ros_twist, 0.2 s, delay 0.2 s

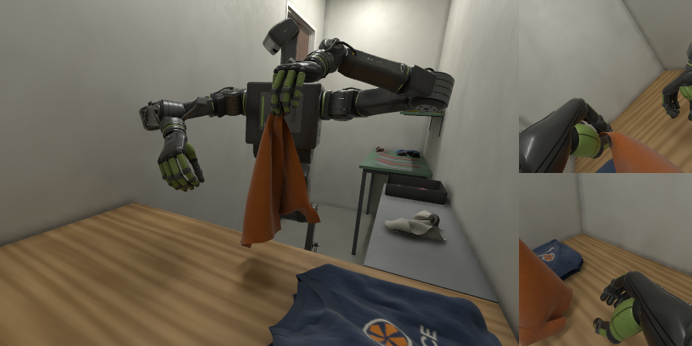R 540 -99 223, -9 52 -85, 99 16 -1, 30, tips 15 24 124, 21 69 125, 4 70 125, -13 70 121, -28 72 109. L 517 94 401, 36 -17 -92, -83 39 -40, 0, tips 15 -40 125, 22 -48 125, 8 -48 125, -12 -47 121, -28 -49 110. Base. Camera 1114 243 405, -93 -29 -23, -31 95 4

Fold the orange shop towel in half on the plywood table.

right_twist: {linear: {x: 0.003, y: 0.019, z: 0.009}, angular: {x: 0.37, y: 0.07, z: 0.00}}
right_gripper: {position: 0.031}
right_thumb: {thumb_x: 0.000, thumb_y: 0.000, thumb_z: 0.000}
right_index: {index_x: 0.000, index_y: 0.000, index_z: 0.000}
right_middle: {middle_x: 0.000, middle_y: 0.000, middle_z: 0.000}
right_ring: {ring_x: 0.000, ring_y: 0.000, ring_z: 0.000}
right_little: {little_x: 0.000, little_y: 0.000, little_z: 0.000}
left_twist: {linear: {x: 0.012, y: -0.001, z: 0.086}, angular: {x: -0.07, y: -0.14, z: -0.08}}
left_gripper: {position: 0.000}
left_thumb: {thumb_x: 0.000, thumb_y: 0.000, thumb_z: 0.000}
left_index: {index_x: 0.000, index_y: 0.000, index_z: 0.000}
left_middle: {middle_x: 0.000, middle_y: 0.000, middle_z: 0.000}
left_ring: {ring_x: 0.000, ring_y: 0.000, ring_z: 0.000}
left_little: {little_x: 0.000, little_y: 0.000, little_z: 0.000}
cmd_vel: {linear: {x: 0.000, y: 0.000}, angular: {z: 0.00}}
